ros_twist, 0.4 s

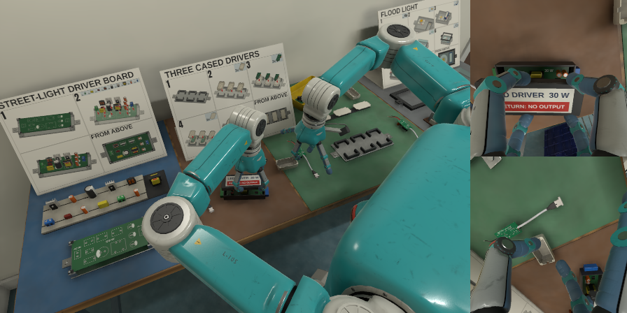R 384 -130 88, 8 0 -100, 17 98 1, 31, tips 0 -22 123, 96 0 109, 0 22 123, -96 0 109. L 443 43 71, -1 -1 -100, -2 -100 1, 62, tips 0 37 122, 38 0 123, 0 -38 123, -39 0 123. Base. Camera 96 412 713, 51 -46 -73, -71 -70 -5

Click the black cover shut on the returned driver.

right_twist: {linear: {x: 0.000, y: -0.001, z: 0.000}, angular: {x: 0.00, y: 0.00, z: 0.00}}
right_gripper: {position: 0.032}
right_thumb: {thumb_x: 0.000, thumb_y: 0.000, thumb_z: 0.000}
right_index: {index_x: 0.000, index_y: 0.000, index_z: 0.000}
right_middle: {middle_x: 0.000, middle_y: 0.000, middle_z: 0.000}
right_ring: {ring_x: 0.000, ring_y: 0.000, ring_z: 0.000}
left_twist: {linear: {x: 0.000, y: -0.002, z: -0.008}, angular: {x: 0.00, y: 0.00, z: 0.00}}
left_gripper: {position: 0.047}
left_thumb: {thumb_x: 0.000, thumb_y: 0.000, thumb_z: 0.003}
left_index: {index_x: 0.000, index_y: 0.000, index_z: 0.000}
left_middle: {middle_x: 0.000, middle_y: 0.000, middle_z: 0.000}
left_ring: {ring_x: 0.000, ring_y: 0.000, ring_z: 0.000}
cmd_vel: {linear: {x: 0.000, y: 0.000}, angular: {z: 0.000}}
